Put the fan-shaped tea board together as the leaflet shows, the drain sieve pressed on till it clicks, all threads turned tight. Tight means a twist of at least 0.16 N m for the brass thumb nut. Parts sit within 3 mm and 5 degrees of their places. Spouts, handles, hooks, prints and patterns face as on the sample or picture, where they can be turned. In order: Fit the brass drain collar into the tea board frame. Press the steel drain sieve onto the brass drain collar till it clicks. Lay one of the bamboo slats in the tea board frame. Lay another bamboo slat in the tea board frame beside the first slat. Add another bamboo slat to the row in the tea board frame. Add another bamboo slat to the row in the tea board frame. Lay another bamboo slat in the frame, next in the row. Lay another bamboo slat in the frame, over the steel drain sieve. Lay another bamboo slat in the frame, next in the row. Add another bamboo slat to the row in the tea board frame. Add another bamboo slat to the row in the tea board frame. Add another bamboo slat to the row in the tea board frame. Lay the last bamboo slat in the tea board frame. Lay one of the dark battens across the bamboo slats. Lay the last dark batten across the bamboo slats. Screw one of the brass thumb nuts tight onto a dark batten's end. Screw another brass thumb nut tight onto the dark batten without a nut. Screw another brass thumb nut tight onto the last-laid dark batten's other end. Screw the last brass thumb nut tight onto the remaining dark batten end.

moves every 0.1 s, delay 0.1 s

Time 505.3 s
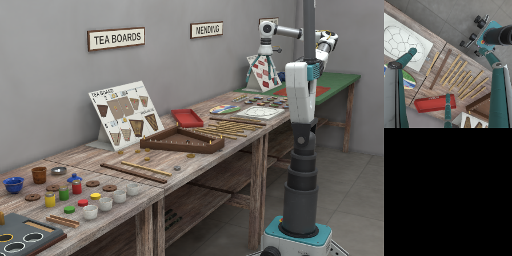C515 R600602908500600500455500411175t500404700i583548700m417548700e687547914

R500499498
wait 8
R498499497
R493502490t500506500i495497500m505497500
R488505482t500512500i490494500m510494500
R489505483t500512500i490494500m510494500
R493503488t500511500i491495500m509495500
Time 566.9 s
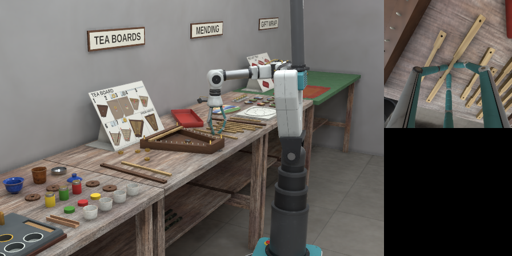C515 R529663853500600500561500580020t500494700i518513699m483513700e616582872

R500490498
R500480498
R500469498
R500463498500498500500
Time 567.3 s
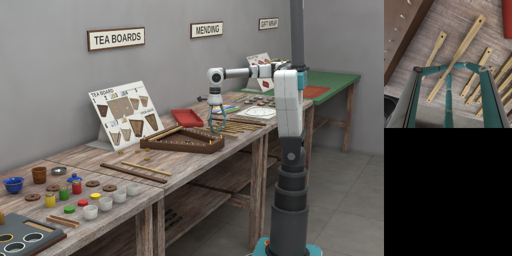C515 R529660853500600500560500580020t500494700i518514700m483513700e616582872

R496464496500492500500
R490469493500484500500
R484477488500479499500
R479482485500476499500
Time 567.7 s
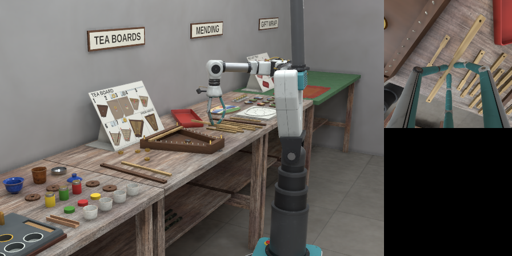C515 R527649852500600500551500586020t500494700i518514700m483513700e615580872

R476488483500476499500e471500499
R475490482500476500500
R475493482500476500500
R474495482500476501500
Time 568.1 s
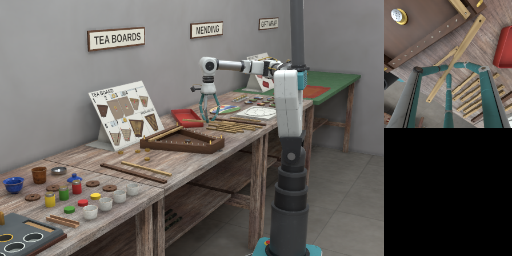C515 R519645846501600500526500597020t500494700i518514700m483513700e605580872

R474497482500476501500
R474497482500476501500
R474497482500475500500
R474498482500475500500
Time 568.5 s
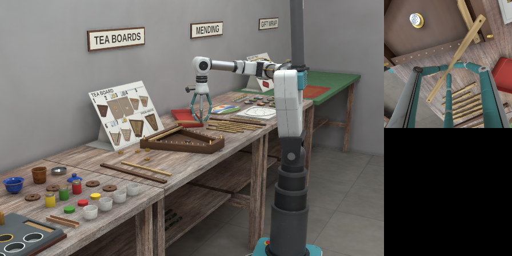C515 R511644840500600500498500600020t500494700i518514700m483513700e595581870

R474499482500476500500
R474499482501476501500
R474499482501476501500
R474499482500476501500
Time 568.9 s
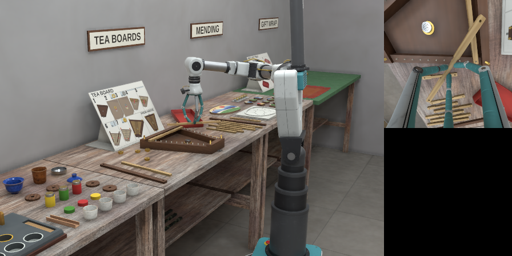C515 R500644834500600500466500594020t500494700i518514700m483513700e582582867

R474499482500476500500
R474498482500476500500
R474498482500476500500
R474498482500476501500
